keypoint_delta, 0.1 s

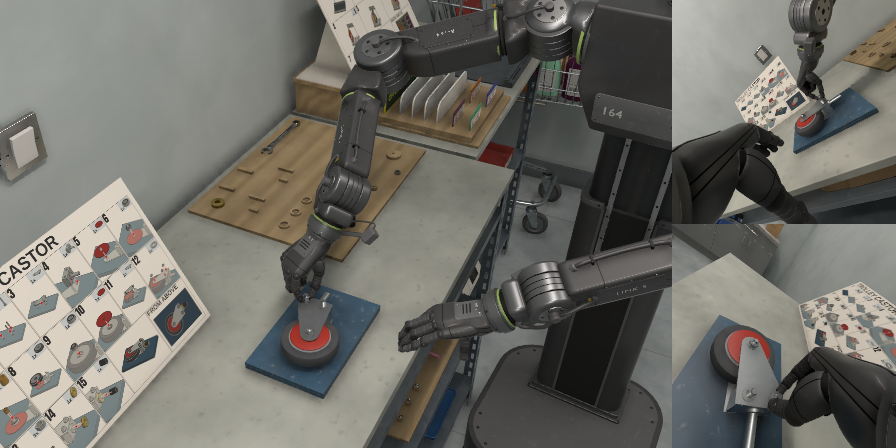R -54 868 926, 0 100 0, -79 0 -61, 2, tips 15 28 104, 13 48 105, 6 38 59, -8 34 53, -18 34 47. L 152 822 761, -29 96 3, 95 29 -11, 81, tips 13 10 103, 18 -89 104, 3 -90 105, -11 -90 102, -24 -88 86. Base. Camera 938, 0 61 79, 100 0 0

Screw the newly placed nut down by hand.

R500500500504500502497500497t500497499i499504500m500500500r500500500l500500500 L500500500 B500500500
